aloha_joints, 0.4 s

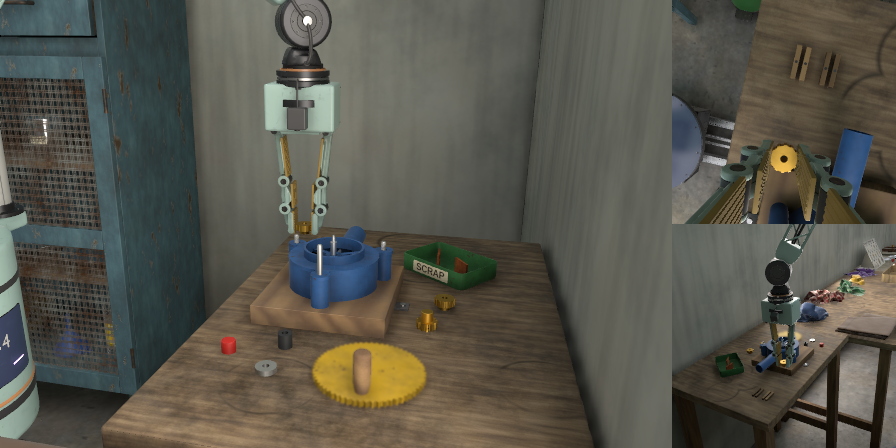R joints -25 27 122 1 30 -70, 584 266 91, 0 0 -100, 100 9 0, 28. Torso joints 30. Base. Camera 877 -734 407, -22 93 -30, 97 23 1
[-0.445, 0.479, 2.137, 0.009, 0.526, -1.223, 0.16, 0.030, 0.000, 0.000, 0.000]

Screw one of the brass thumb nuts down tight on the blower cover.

[-0.393, 0.433, 2.134, -0.002, 0.578, -1.873, 0.00, 0.030, 0.000, 0.000, 0.000]
